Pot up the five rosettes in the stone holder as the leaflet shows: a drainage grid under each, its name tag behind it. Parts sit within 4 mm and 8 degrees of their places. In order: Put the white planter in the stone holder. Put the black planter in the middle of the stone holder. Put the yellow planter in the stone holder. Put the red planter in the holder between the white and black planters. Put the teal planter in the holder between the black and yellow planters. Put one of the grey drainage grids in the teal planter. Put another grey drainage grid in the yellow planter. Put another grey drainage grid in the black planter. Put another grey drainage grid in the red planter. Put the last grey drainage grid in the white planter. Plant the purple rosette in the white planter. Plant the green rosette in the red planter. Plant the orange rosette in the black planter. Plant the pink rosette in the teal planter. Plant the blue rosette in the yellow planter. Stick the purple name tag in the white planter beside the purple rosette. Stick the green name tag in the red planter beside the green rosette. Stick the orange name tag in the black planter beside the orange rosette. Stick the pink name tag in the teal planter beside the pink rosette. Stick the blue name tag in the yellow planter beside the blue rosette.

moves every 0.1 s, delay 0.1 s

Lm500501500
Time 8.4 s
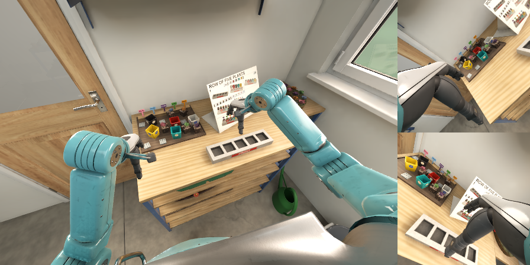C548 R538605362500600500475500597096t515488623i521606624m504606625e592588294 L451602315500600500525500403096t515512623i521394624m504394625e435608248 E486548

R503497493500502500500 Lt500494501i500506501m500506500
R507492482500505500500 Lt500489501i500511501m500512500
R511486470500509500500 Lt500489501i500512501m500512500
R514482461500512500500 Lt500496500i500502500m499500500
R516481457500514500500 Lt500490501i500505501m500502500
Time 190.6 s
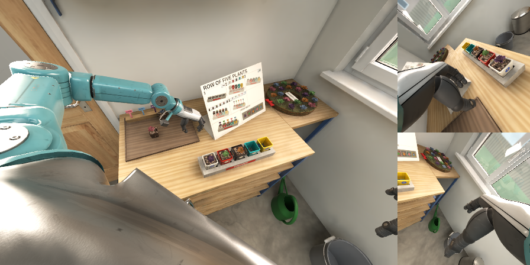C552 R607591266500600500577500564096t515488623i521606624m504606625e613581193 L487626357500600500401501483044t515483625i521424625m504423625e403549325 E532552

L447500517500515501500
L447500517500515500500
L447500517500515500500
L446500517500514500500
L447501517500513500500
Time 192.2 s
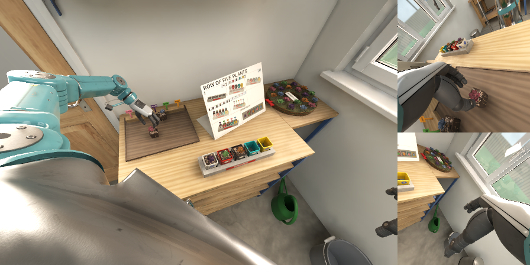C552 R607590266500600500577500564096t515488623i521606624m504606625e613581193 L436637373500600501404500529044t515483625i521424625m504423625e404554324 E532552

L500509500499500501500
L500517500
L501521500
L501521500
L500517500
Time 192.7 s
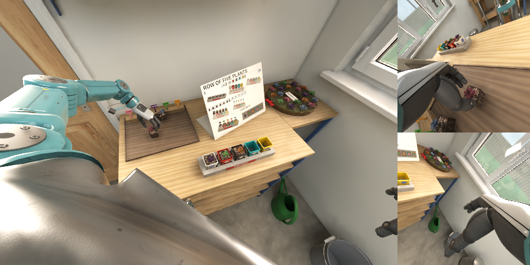C552 R607590266500600500577500564096t515488623i521606624m504606625e613581193 L437645373500600500404500529044t515483625i521424625m504423625e409559326 E532552

L499512500
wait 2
L501500500
hold
Lt500497500i500502500m500503500
Lt500495500i500505500m500505500
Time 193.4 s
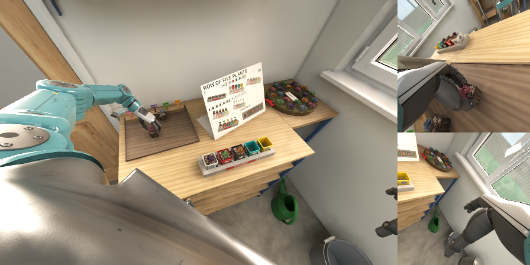C552 R607590266500600500577500564096t515488623i521606624m504606625e613581193 L437648373500600500404500529044t515483625i521424625m504424625e410561326 E532552

Lt500495500m500505500
Lt500495500i500504500m500505500
Lt500496500i500504500m500505500
Lt500495500i500504500m500505500
Lt500495500i500504500m500505500
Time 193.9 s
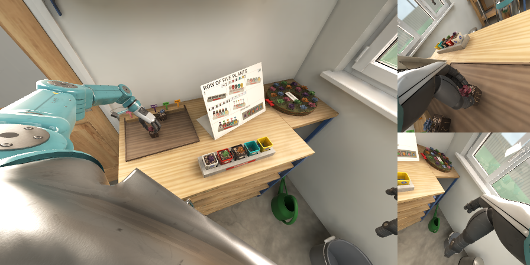C552 R607590266500600500577500564096t515488623i521606624m504606625e613581193 L437648373500600500404500529030t515476625i521431625m504432625e410561326 E532552

Lt500495500i500504500m500505500
Lt500499500i500504500m500505500
L500500500t500501500i500504500m500505500
Li500505500m500505500
Li500499500m500505500
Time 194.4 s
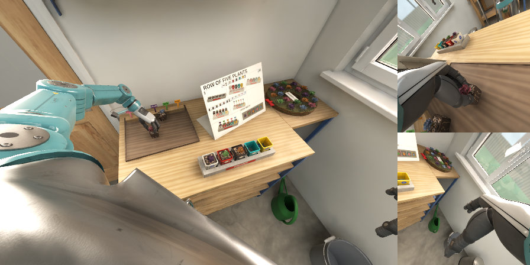C552 R607590266500600500577500564096t515488623i521606624m504606625e613581193 L437648373500600500404500529021t515473625i521436625m504439625e410561326 E532552

Lm500505500
Lm500503500
Lt500493499i500504499m500501499
Lt500489497i500508498m500501498
Lt501487497i500509498m500503498
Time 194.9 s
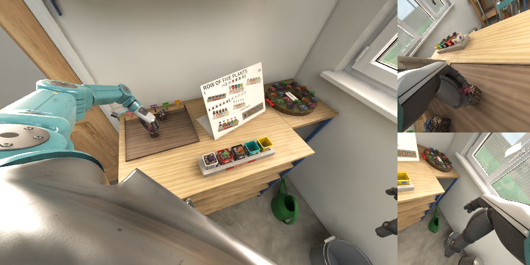C552 R607590266500600500577500564096t515488623i521606624m504606625e613581193 L437648373500600500404500529018t515472625i521437625m504442626e410561326 E532552

Lt500491498i500506499
Lt500494499i500504499
hold
hold
L500488500i499504499
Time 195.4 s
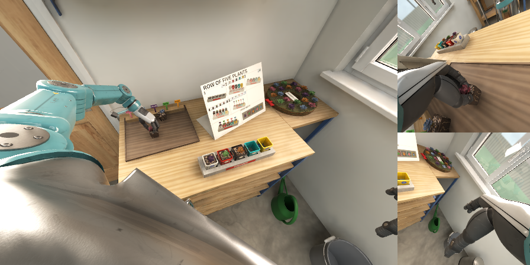C552 R607590266500600500577500564096t515488623i521606624m504606625e613581193 L437648373500600500404500529015t515470624i522438625m504442625e410561326 E532552

L500474500
L501460500500496500500
L505452499500491500500
L518453495500487500500t501492498i500505498
L533462492500485500500i500506498
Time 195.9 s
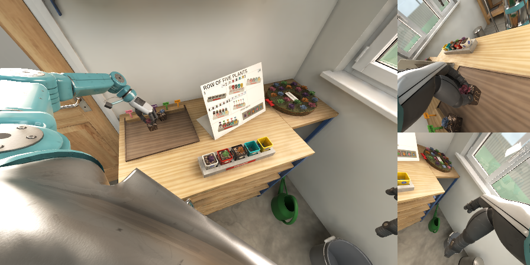C552 R607590266500600500577500564096t515488623i521606624m504606625e613581193 L440628373499600500402499517015t515470624i521438625m504443625e398548320 E532552

L546477490500484499500t501491497m500504498
L552490488499484499500
L555497487499483500500t501491498
L555500487500482500500e507499507
L556500486500481499500
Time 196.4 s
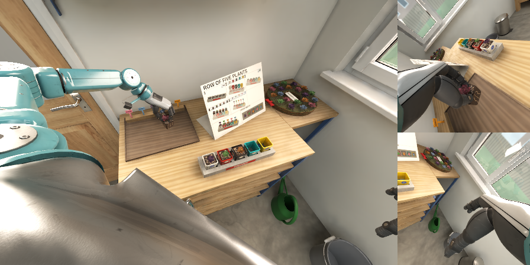C552 R607590266500600500577500564096t515488623i521606624m504606625e613581193 L467622367498600500401498487014t515470624i521439625m504443625e397546320 E532552

L556499486500481499500
L554500487500481499500
L553499488500481499500
L553499488500481499500
L553499488500480500500
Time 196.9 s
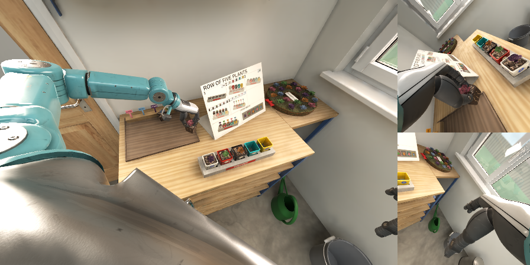C552 R607591266500600500577500564096t515488623i521606624m504606625e613581193 L496622359499600499411499455014t515470624i521439625m504443625e409550329 E532552

L554499488500480500500e542517519
L555499488501480499500e549517518
L555499488501480499500
L555500488500481499500
L555500487500482500500
